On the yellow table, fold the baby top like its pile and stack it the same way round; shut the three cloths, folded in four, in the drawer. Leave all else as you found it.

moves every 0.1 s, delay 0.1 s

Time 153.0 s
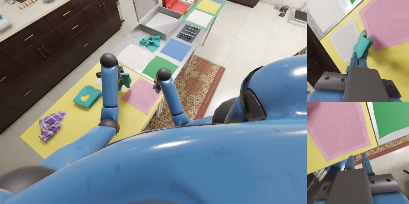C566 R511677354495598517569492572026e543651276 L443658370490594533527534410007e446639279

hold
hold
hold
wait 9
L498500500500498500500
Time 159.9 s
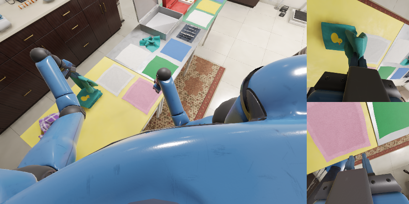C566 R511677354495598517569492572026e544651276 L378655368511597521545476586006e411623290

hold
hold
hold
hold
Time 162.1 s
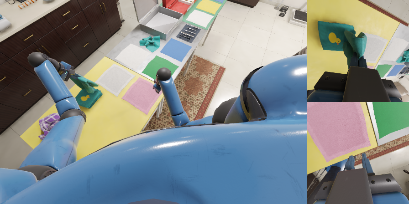C566 R511677354495598517569492572026e543651276 L377656367515595529543467584006e411626287

L499505498508500496500
L500504498508500496500
L500504498507500496500
L499504498507500496500
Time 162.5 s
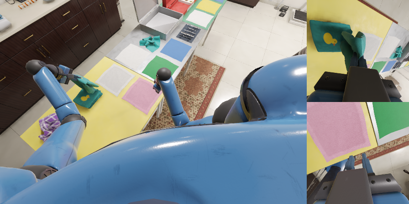C566 R511677354495598517569492572026e543651276 L377658366520589540541455580006e410629282

L499505498508500496500
L499504499508499496500
L499504499508499496500
L499504498508500497500
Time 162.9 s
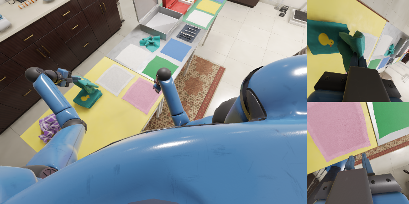C566 R511677354495598517569492572026e544651276 L377660366525583550537444574006e410632277

L499504498507500497500
L499504499507500496500
L499503499506500497500
L499503499504500498500
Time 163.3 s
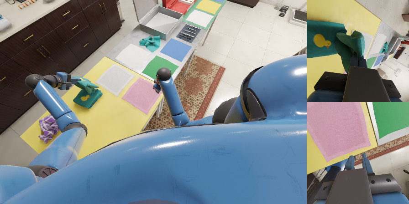C566 R511677354495598517569492572026e543651276 L376661365530576558534435568006e410635273

hold
hold
hold
hold
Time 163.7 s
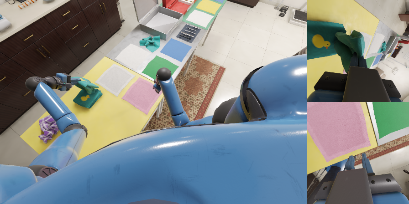C566 R511677354495598517569492572026e543651276 L376661365530574560533433566006e411635272

hold
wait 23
L502500502
L504500505
L505499509
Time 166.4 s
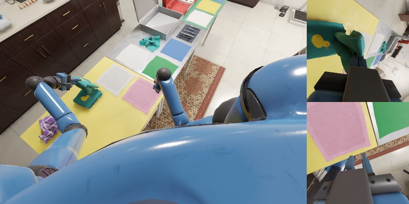C566 R511677354495598517569492572026e544651276 L377661366530574560533433566006e411635272

L506499512
L507500513
L507500513
L507500513
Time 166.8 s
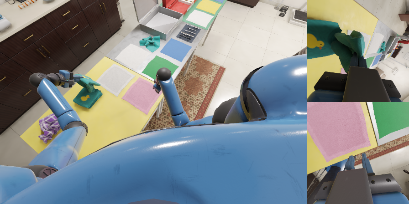C566 R511677354495598517569492572026e543651276 L379661371531574560533433566006e411634274

L506500512
L507502512
L507504513501500500500
L506507512
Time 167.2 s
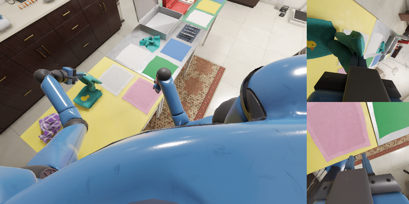C566 R511677354495598517569492572026e543651276 L382661376531574560533433566006e412633278

L504509509502500499500
L502511504503500499500
L500512499503500499500
L499511496502500499500
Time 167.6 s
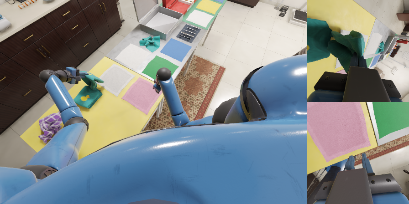C566 R511677354495598517569492572026e543651276 L384665379531572562533431564006e412632279

L498508496502500499500
hold
L500502499
hold
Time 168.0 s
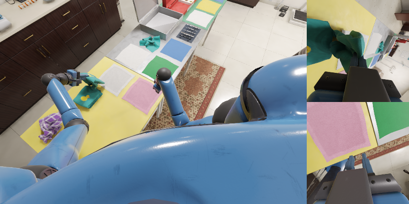C566 R511677354495598517569492572026e544651276 L383667378532570563532429563006e412633277

hold
hold
hold
hold
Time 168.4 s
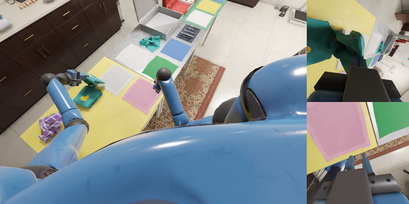C566 R511677354495598517569492572026e543651276 L383667378532571563532429563006e412633277

hold
hold
hold
hold
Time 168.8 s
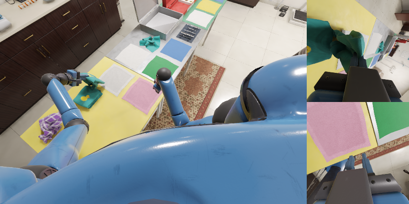C566 R511677354495598517569492572026e543651276 L383667378532571563532429563006e412633277

L499501498
L497501495
L495502492501500499500
L495502490
L494503489501500499500
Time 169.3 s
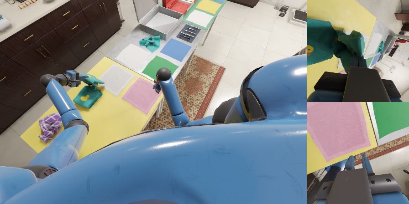C566 R511677354495598517569492572026e543651276 L382668376532570563532429563006e412634276

L494503489502500499500
L494503489502500499500
L494504489501500499500
L494504489502500499500
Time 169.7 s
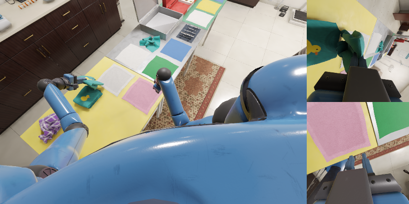C566 R511677354495598517569492572026e543651276 L380669371533568565531427561006e412636273

L494504489502500499500
L495505489502500499500
L495506489502500499500
L494507489502500499500
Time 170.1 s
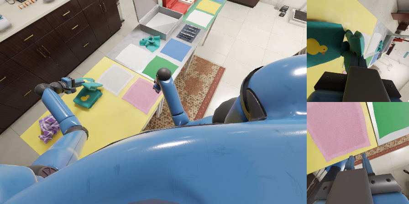C566 R511677354495598517569492572026e543651276 L377670367534566567530425559006e411637269

L494506489502500499500
L495507489503500498500
L495507490503500498500
L494507490503500499500
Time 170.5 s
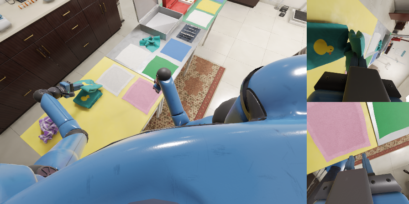C566 R511677354495598517569492572026e543651276 L375673362536563569529423556006e411638266

L495507490503500499500
L495508491503500498500
L495508491
L497507493502500499500
